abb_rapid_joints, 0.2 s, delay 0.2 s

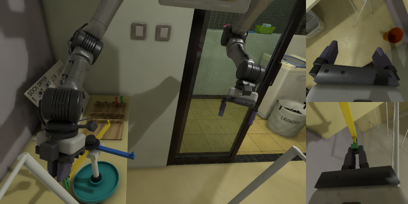R joints 20 27 -30 82 23 -70 28, 547 -282 253, 35 -2 -94, 6 100 0, 12. L joints -46 -6 0 131 7 -56 146, 196 198 274, 48 -12 -87, -42 -90 -11, 94. Torso joints 758. Base. Camera 777 -31 645, -84 -13 -53, -20 98 8
T_ROB_R: MoveAbsJ [19.9,26.7,-30.4,82.0,23.1,-69.7,28.0], vmax, fine, tool0;
T_ROB_R: g_MoveTo 12.3;
T_ROB_L: MoveAbsJ [-46.4,-5.6,0.3,131.0,6.7,-56.1,146.1], vmax, fine, tool0;
T_ROB_L: g_MoveTo 94.0;
Set_torso [758.4];
Set_base [0.0,0.0,0.0];

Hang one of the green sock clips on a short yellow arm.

T_ROB_R: MoveAbsJ [19.8,26.2,-30.6,80.6,22.9,-68.5,27.7], vmax, fine, tool0;
T_ROB_R: g_MoveTo 6.3;
Set_base [0.0,-0.1,0.0];
